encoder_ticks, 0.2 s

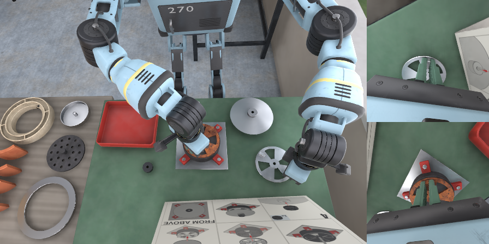R joints 120 6 -102 59 -81 82 -81, 609 -33 910, 0 0 -100, -73 -68 0, 8. L joints 116 21 -104 42 -80 80 -106, 679 266 870, 0 0 -100, 80 -60 0, 8. Torso joints 407. Base. Camera 850 -5 1569, -45 -7 -89, 1 100 -8
3416,2112,892,2716,1125,2984,1127,8,3366,2287,863,2530,1139,2956,841,8,407,0,0,2048

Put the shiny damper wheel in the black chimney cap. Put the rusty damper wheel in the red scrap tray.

3427,2114,898,2720,1130,2994,1128,0,3367,2288,863,2533,1138,2955,842,0,407,0,0,2048
